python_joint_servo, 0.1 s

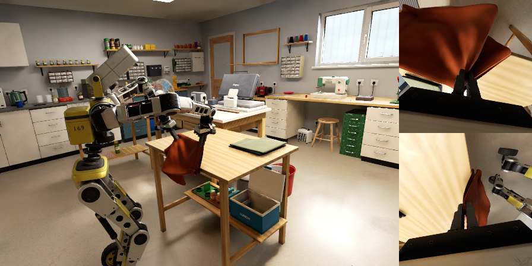R joints 104 27 -120 69 -49 68 101, 534 -131 131, -10 32 -94, -95 -30 0, 7. L joints 114 26 -125 118 72 -59 -63, 444 90 122, 42 0 -91, -30 94 -14, 7. Torso joints 398. Base. Camera 86 -1297 549, 34 90 -27, 93 -36 -5
right.servo_j([1.807, 0.475, -2.097, 1.201, -0.857, 1.186, 1.763])
right.gripper.move(0.007)
left.servo_j([1.997, 0.445, -2.183, 2.058, 1.250, -1.038, -1.102])
left.gripper.move(0.007)
torso.move(0.398)
base.move(0.000, 0.000, 0.000)

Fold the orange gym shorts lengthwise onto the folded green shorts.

right.servo_j([1.774, 0.433, -2.089, 1.123, -0.854, 1.189, 1.742])
left.servo_j([1.976, 0.467, -2.190, 2.006, 1.246, -0.998, -1.165])
left.gripper.move(0.006)
